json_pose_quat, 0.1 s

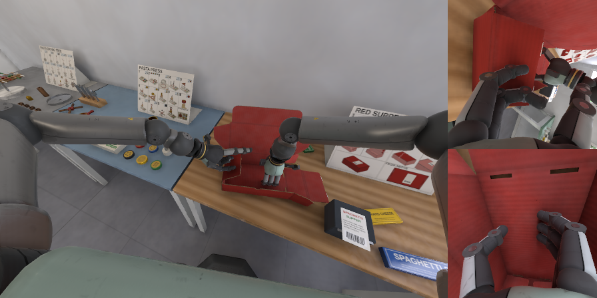R 531 -138 25, 16 0 -99, -99 -2 -16, 51, tips 0 -35 145, 23 33 147, 0 33 147, -23 33 147. L 501 30 132, 29 -68 -67, 9 -68 73, 60, tips 0 99 130, 23 1 140, 0 21 98, -23 2 142. Base. Camera 130 12 627, 66 9 -74, 14 -99 0
{"right": {"position": [0.531, -0.138, 0.025], "rotation": [0.054, -0.710, 0.700, -0.056], "gripper": 0.051, "thumb": [0.000, -0.035, 0.145], "index": [0.023, 0.033, 0.147], "middle": [0.000, 0.033, 0.147], "ring": [-0.023, 0.033, 0.147]}, "left": {"position": [0.501, 0.030, 0.132], "rotation": [0.390, 0.908, 0.100, 0.116], "gripper": 0.060, "thumb": [0.000, 0.099, 0.130], "index": [0.023, 0.001, 0.140], "middle": [0.000, 0.021, 0.098], "ring": [-0.023, 0.002, 0.142]}, "base": [0.000, 0.000, 0.000]}

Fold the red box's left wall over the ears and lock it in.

{"right": {"position": [0.529, -0.139, 0.010], "rotation": [0.060, -0.709, 0.700, -0.062], "gripper": 0.058, "thumb": [0.000, -0.034, 0.145], "index": [0.023, 0.041, 0.148], "middle": [0.000, 0.040, 0.148], "ring": [-0.023, 0.044, 0.149]}, "left": {"position": [0.502, 0.018, 0.120], "rotation": [0.364, 0.921, 0.079, 0.111], "thumb": [0.000, 0.099, 0.131], "ring": [-0.023, 0.002, 0.143]}}
